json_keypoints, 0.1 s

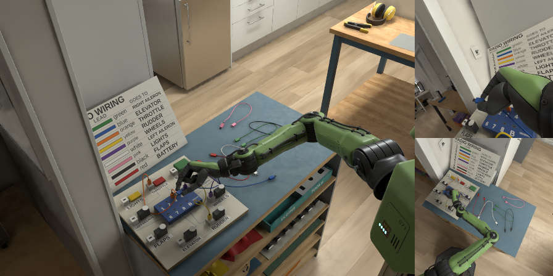R 570 -390 1020, 78 45 -44, 59 -77 24, 1, tips 15 36 124, 16 59 125, 7 45 63, -10 43 56. Base. Camera 662 424 1941, -17 -74 -66, -97 26 -4
{"arm": {"points": [476.9, -444.6, 1072.8, 563.9, -382.0, 1017.8, 576.4, -398.4, 1023.0], "thumb": [15.5, 35.5, 124.1], "index": [15.7, 59.0, 125.5], "middle": [7.0, 44.6, 63.3], "ring": [-9.9, 43.3, 55.8]}, "base": [0.0, 0.0, 0.000]}

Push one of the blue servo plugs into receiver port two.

{"arm": {"points": [477.3, -444.5, 1072.6, 564.5, -382.2, 1017.6, 576.5, -398.1, 1022.6], "thumb": [16.9, 44.9, 121.4], "index": [17.0, 50.2, 122.8], "middle": [6.8, 44.4, 63.6], "ring": [-9.9, 43.3, 55.7]}, "base": [34.1, 0.0, -0.001]}
